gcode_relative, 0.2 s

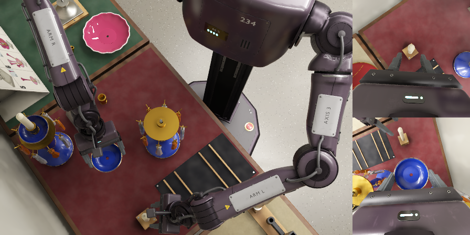R 497 -196 252, 24 27 -93, 76 -66 0, 89. L 578 -1 127, 20 -46 -87, -91 -40 0, 50. Base. Camera 656 92 1387, -30 -13 -95, -44 90 2

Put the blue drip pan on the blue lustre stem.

T1 G91 G1 X-15.9 Y3.1 Z14.5 A-0.2 B0.2 C5.1 S79.3
